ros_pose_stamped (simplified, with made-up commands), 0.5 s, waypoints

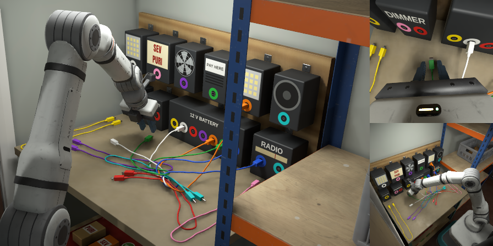R 616 311 49, 48 16 -87, 33 -95 1, 29. Camera -288 -744 667, 65 64 -40, 71 -70 4
pose: {position: {x: 0.6165, y: 0.3109, z: 0.0490}, orientation: {x: -0.952, y: -0.160, z: -0.256, w: 0.040}}
gripper: {position: 0.0288}

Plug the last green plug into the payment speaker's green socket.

pose: {position: {x: 0.6187, y: 0.3114, z: 0.0136}, orientation: {x: -0.954, y: -0.152, z: -0.256, w: 0.038}}
